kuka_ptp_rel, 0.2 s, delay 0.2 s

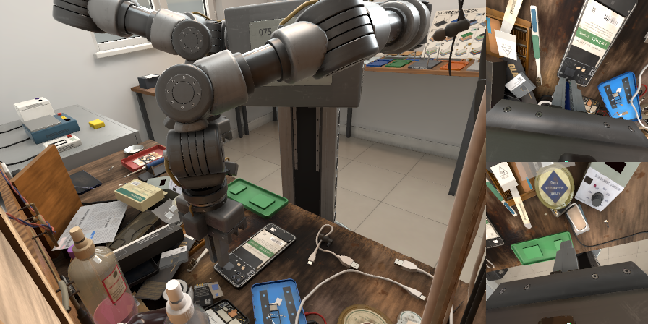R joints 112 18 -111 136 -66 5 50, 367 -140 92, 0 0 -100, -42 -91 0, 0. L joints 96 -13 -114 49 -75 20 138, 599 -21 44, 0 1 -100, 27 96 1, 8. Torso joints 618. Base. Camera 915 199 425, -80 -38 -47, -37 92 -11

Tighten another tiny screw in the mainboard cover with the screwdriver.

R: PTP_REL {A1 0.07, A2 0.03, A3 0.03, A4 0.10, A5 0.00, A6 0.02, A7 0.07}
L: PTP_REL {A1 1.70, A2 0.05, A3 -3.83, A4 2.74, A5 3.79, A6 2.93, A7 -6.43}
L: GRIP(0.2)
